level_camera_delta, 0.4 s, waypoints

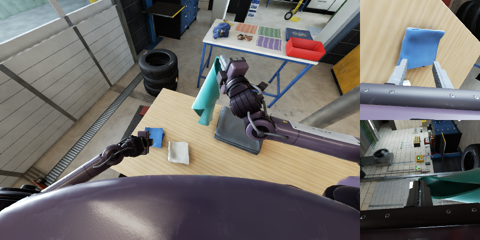R 160 265 428, -12 -3 99, 0 100 3, 2. L -179 646 270, 0 87 50, 0 -50 87, 49. Base. Head 0 58. Camera 1561, 0 85 53, 100 0 0

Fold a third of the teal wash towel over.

R501500500499500500498 L500500500500500499500 B501499500
